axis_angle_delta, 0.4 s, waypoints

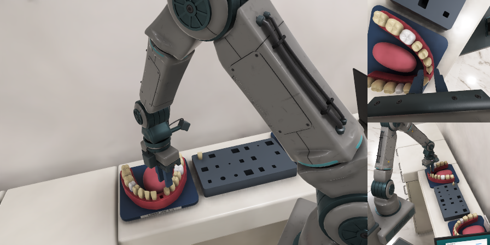R 500 -21 98, 1 0 -100, -97 22 -1, 22. Base. Camera 78 379 627, 54 -66 -52, -81 -58 -11

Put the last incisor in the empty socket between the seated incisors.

position: 0.6 -15.8 1.3; rotation: 0.01 0.00 -1.00 23.4; gripper: 2.9
base: 0.0 0.0 0.0
